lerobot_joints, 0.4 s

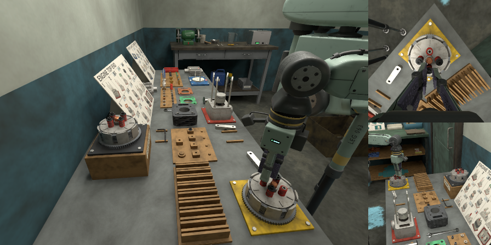R joints -77 110 72 135 -116 -88 -160, 539 22 103, 0 0 -100, 98 17 0, 12. Torso joints 595. Base. Camera 903 116 431, -58 -64 -51, -75 67 1
{"j1.pos": -77.0, "j2.pos": 109.8, "j3.pos": 72.1, "j4.pos": 134.7, "j5.pos": -116.4, "j6.pos": -88.3, "j7.pos": -160.5, "grip.pos": 10, "t1.pos": 595.2, "forward.pos": 0.0, "left.pos": 0.0, "turn_left.pos": 0.0}

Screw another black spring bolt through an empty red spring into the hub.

{"j1.pos": -77.0, "j2.pos": 109.8, "j3.pos": 72.1, "j4.pos": 134.8, "j5.pos": -116.4, "j6.pos": -88.3, "j7.pos": -160.4, "grip.pos": 0, "t1.pos": 595.3, "forward.pos": -0.1, "left.pos": 0.0, "turn_left.pos": 0.0}
